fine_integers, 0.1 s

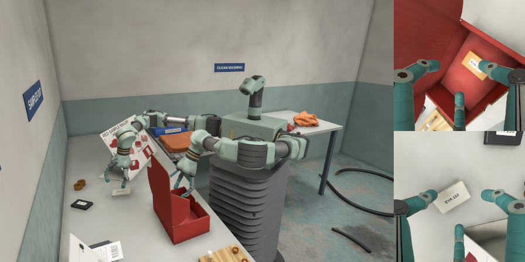R 506 -461 79, 17 -14 -97, -15 -98 12, 80, tips 0 -48 146, 41 24 147, -41 24 146. L 438 -140 128, 46 -19 -86, -74 -62 -26, 71, tips 0 43 146, 37 -22 146, -38 -21 146. Base. Camera 1073 474 701, -74 -59 -33, -63 78 2
50606,-46138,7893,29885,-2035,2744,7953,0,-4803,14637,4136,2390,14655,-4119,2362,14649,43816,-13973,12771,-26791,13448,-8064,7053,0,4319,14628,3741,-2176,14643,-3782,-2114,14612,0,0,0

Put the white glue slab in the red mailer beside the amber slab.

50933,-46457,6315,29879,-2165,2720,8014,0,-4803,14660,4177,2400,14657,-4135,2360,14655,43801,-13975,12776,-26793,13447,-8063,7078,0,4309,14631,3772,-2192,14647,-3822,-2135,14614,1,6,2
